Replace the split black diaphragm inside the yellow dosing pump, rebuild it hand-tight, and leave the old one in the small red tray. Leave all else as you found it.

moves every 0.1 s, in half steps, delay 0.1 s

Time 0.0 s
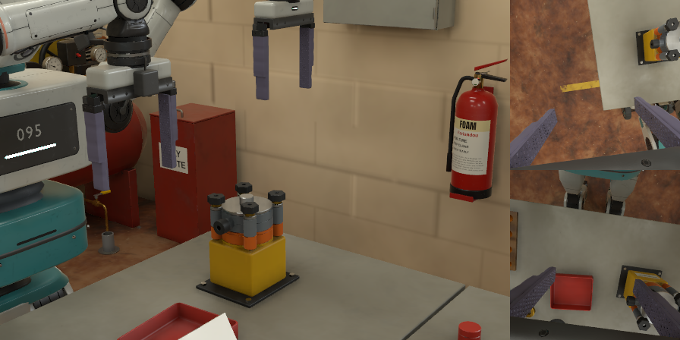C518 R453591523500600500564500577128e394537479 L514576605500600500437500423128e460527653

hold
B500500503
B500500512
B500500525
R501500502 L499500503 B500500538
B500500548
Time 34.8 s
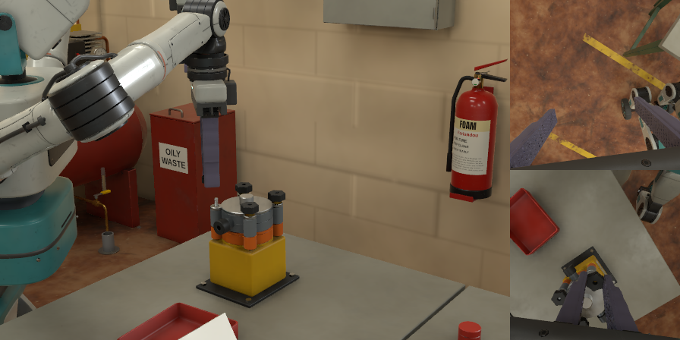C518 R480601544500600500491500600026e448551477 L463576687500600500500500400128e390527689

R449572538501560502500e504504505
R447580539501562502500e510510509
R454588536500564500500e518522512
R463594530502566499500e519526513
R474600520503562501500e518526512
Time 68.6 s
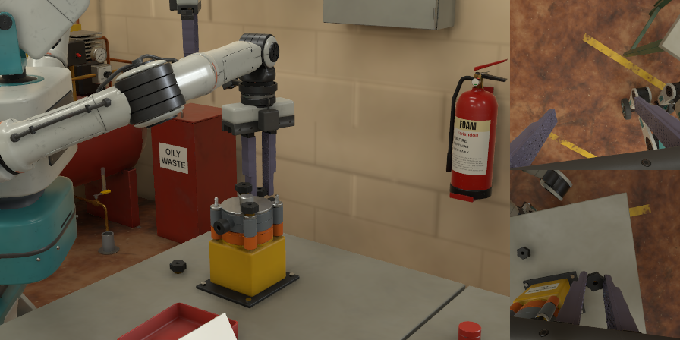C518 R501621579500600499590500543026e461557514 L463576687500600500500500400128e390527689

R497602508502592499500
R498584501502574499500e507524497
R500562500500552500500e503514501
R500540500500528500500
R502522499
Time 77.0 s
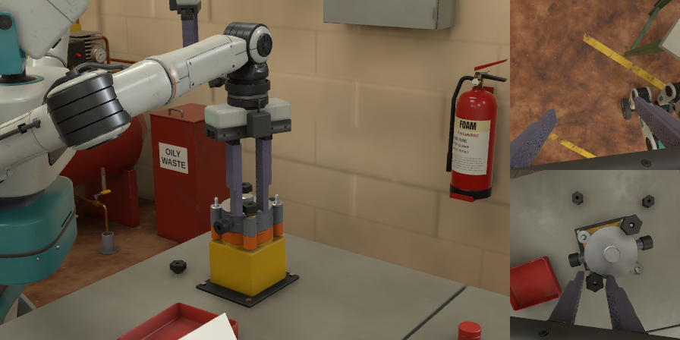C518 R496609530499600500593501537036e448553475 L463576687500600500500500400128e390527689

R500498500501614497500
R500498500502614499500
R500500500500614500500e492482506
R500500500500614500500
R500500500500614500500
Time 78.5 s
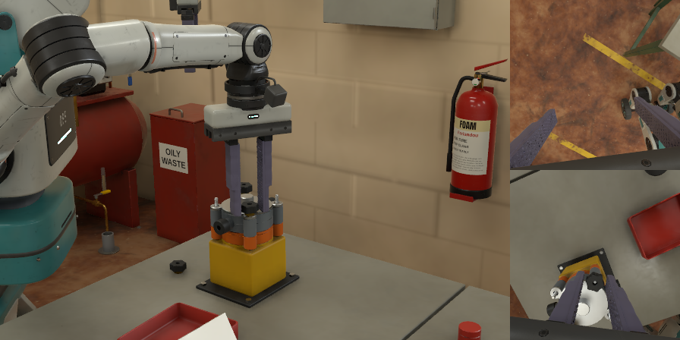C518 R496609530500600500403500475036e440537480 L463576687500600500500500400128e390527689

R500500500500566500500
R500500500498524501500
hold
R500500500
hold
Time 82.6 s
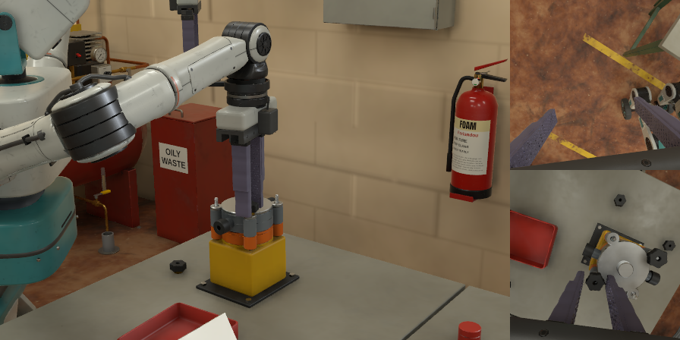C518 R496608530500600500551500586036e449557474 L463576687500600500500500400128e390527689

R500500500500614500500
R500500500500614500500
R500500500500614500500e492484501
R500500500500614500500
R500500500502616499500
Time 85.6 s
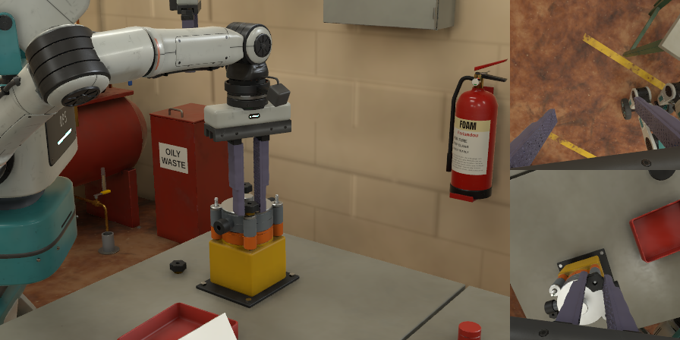C518 R496609530500600500414500449026e442541478 L463576687500600500500500400128e390527689

R500500500500386500500e508516494
R500500500500386500500
R500500500500386500500
R500500500500384500500
R500500500500384500500
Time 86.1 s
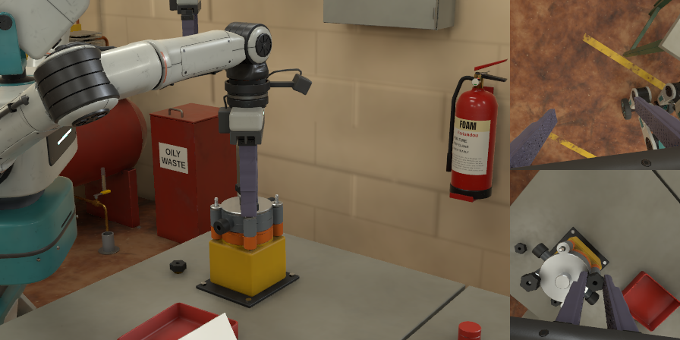C518 R496609530500600500505500400026e445547476 L463576687500600500500500400128e390527689

R500500500500386500500e505512496
R500500500500386500500
R500500500500386500500
R500500500500386500500
R500500500500386500500
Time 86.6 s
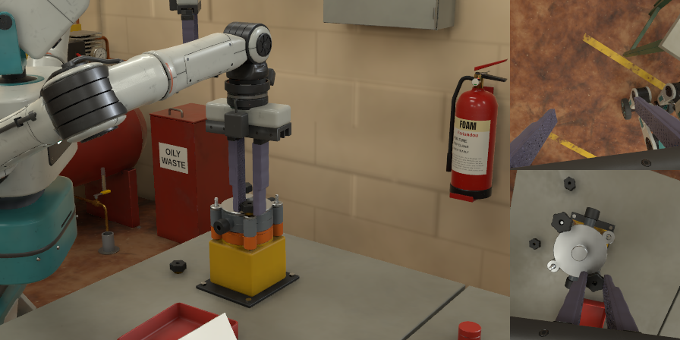C518 R496609530500600500591500459026e447552475 L463576687500600500500500400128e390527689

R500500500500386500500e504510498
R500500500500386500500
R500500500500384500500
R500500500500384500500
R500500500500386500500e504510500
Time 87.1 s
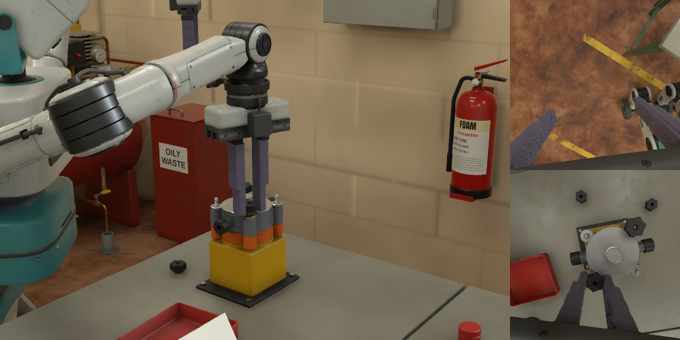C518 R496608530500600500579500562026e449556474 L463576687500600500500500400128e390527689

R500500500500386500500
R500500500500386500500
R500500500500394500510
R500500500500434500500
R500500500500476500500
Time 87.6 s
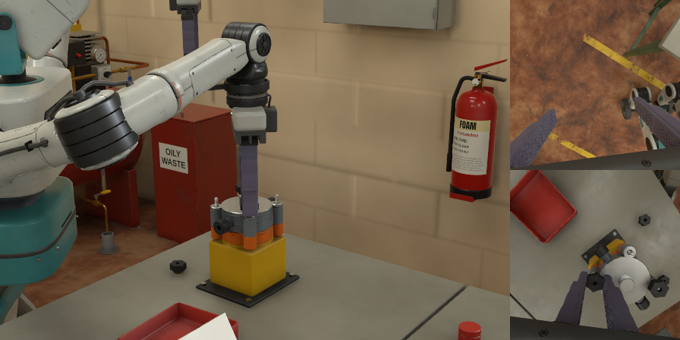C518 R496608530500600500484500599026e450560474 L463576687500600500500500400128e390527689

hold
hold
hold
R500500500500550500500e496488502
R500500500500598500500
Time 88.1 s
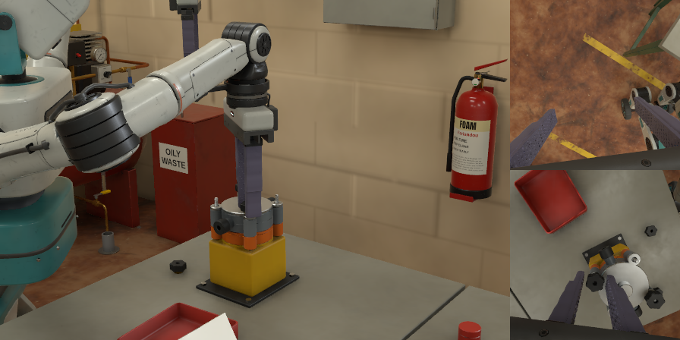C518 R496609530500600500479500598036e450560474 L463576687500600500500500400128e390527689

R500498500500612500500
R500498500500614500500
R500500500500614500500e494482501
R500500500500614500500
R500500500500614500500
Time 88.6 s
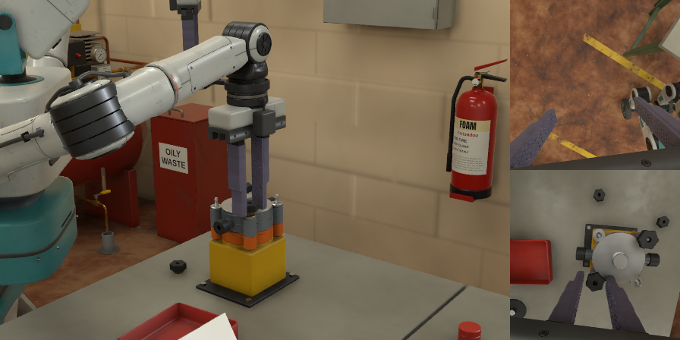C518 R496608530500600499576500565036e449556474 L463576687500600500500500400128e390527689

R500502500502614499500
R500500500502616499500e492482501
R500498500500616500500
R501498502500614500500
R500500500500614500500
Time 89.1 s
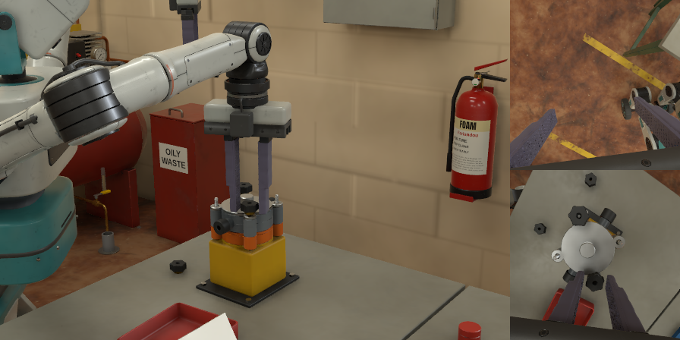C518 R496608530500600500593500463036e447552475 L463576687500600500500500400128e390527689

R500500500500614500500e491480504
R500500500500614500500
R500500500500614500500
R500500500500614500500
R500500500500614500500e490476507
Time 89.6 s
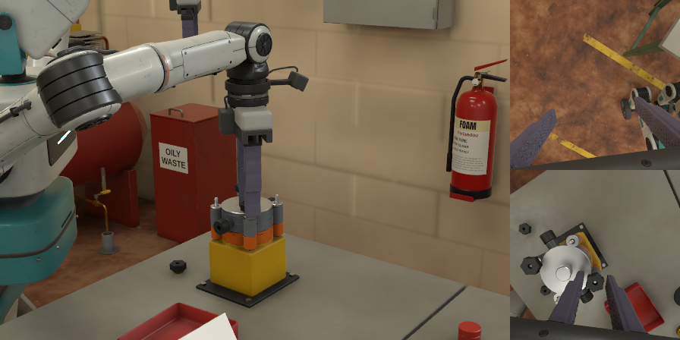C518 R496608530500600500510500400036e445547476 L463576687500600500500500400128e390527689

R500500500499614498500
R500500500499614498500
R500500500500614500500
R500500500500614500500e489476514
R500500500500614500500
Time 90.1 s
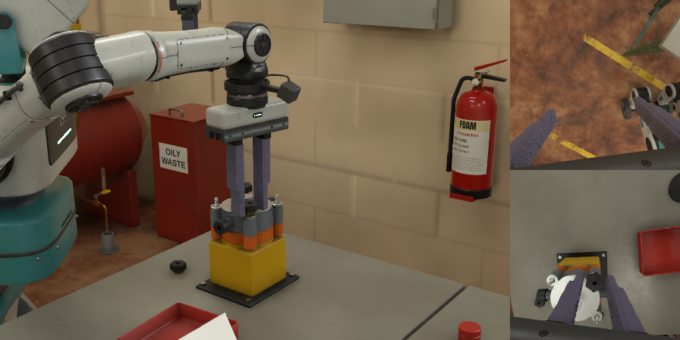C518 R497608530500600500416500445036e443542478 L463576687500600500500500400128e390527689

R498500501500614500500
R500500500500606500464
R500500500500566500500
R500498500500524500500
hold
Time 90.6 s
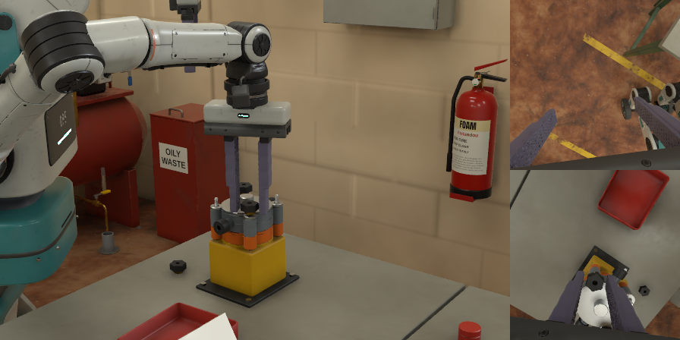C518 R496608530500600500403500526035e440536481 L463576687500600500500500400128e390527689

hold
hold
R500500500500490500500
R500500500500450500500
R500500500500408500500
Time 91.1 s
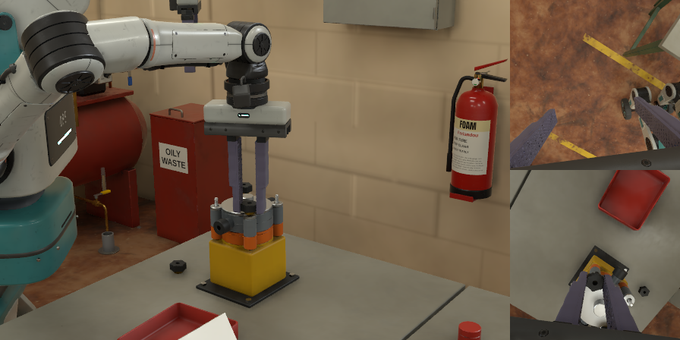C518 R496608530500600500402500518026e440536481 L463576687500600500500500400128e390527689

R500500500500390500500e508518488
R500500500500386500500
R500500500500386500500
R500500500501386502500
R500500500500386500500
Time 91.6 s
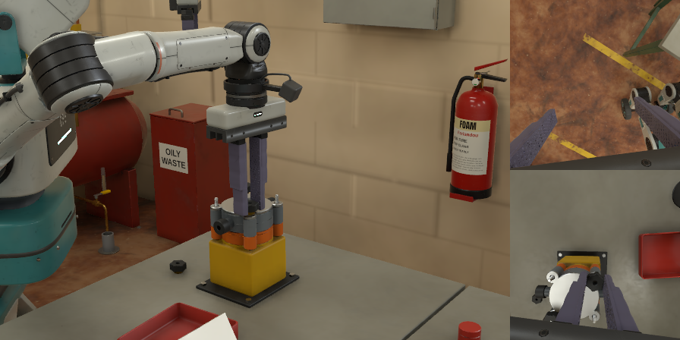C518 R496608530500600500435500424026e443542477 L463576687500600500500500400128e390527689

R500500500500386500500e507516495
R500500500500386500500
R500500500500386500500
R500500500500386500500
R500500500500384500500e507514497
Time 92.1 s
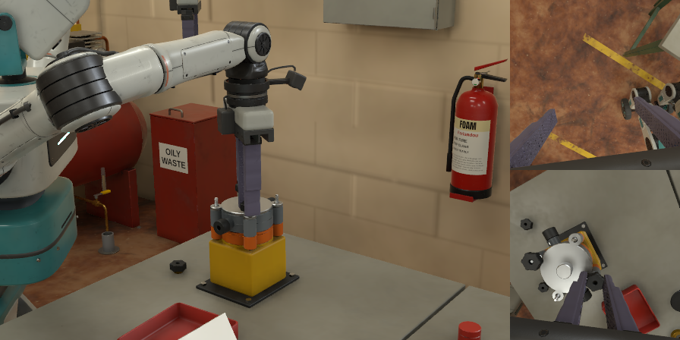C518 R496608530500600500537500407026e445548475 L463576687500600500500500400128e390527689

R500500500500384500500
R500500500500386500500
R501500502500386500500
R501500502500386500500e506512499
R500500500500386500500
